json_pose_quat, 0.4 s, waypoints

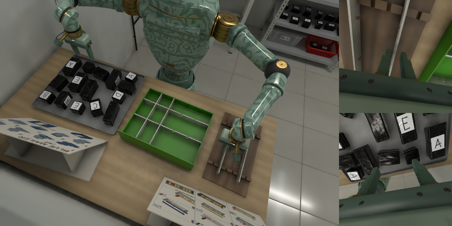R 421 -359 181, 0 0 -100, 0 -100 0, 70. L 562 433 64, -1 1 -100, -5 -100 -1, 20. Base. Camera 937 265 880, -47 -15 -87, -37 93 4
{"right": {"position": [0.421, -0.359, 0.181], "rotation": [0.001, -1.000, -0.001, -0.002], "gripper": 0.070}, "left": {"position": [0.562, 0.433, 0.064], "rotation": [0.004, -1.000, 0.026, 0.005], "gripper": 0.020}, "base": [0.000, 0.000, 0.000]}

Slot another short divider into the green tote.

{"left": {"position": [0.562, 0.433, 0.039], "rotation": [0.004, -1.000, 0.026, 0.006], "gripper": 0.000}}
